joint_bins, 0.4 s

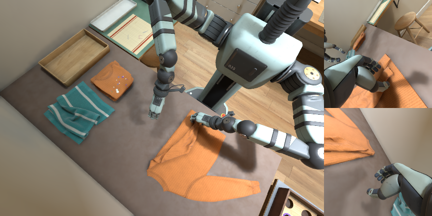R joints 137 43 37 123 37 12 -36, 490 -191 904, 0 -1 -100, 96 29 0, 36, tips 12 15 105, 18 64 105, 3 63 106, -11 64 103. L joints 91 35 76 122 38 5 -94, 362 -6 816, 1 -4 -100, -7 100 -4, 42, tips 13 -12 104, 18 -67 105, 3 -66 105, -11 -67 102. Torso joints 664. Base. Camera 711 -55 1616, -33 -18 -93, -61 79 7

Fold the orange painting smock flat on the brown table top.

128 128 128 128 128 128 128 114 128 128 128 128 128 128 128 128 128 128 128 128 145 136 140 126 141 105 138 126 128 128 128 128 128 128 128 129 128 128 128 128 128 128 128 128
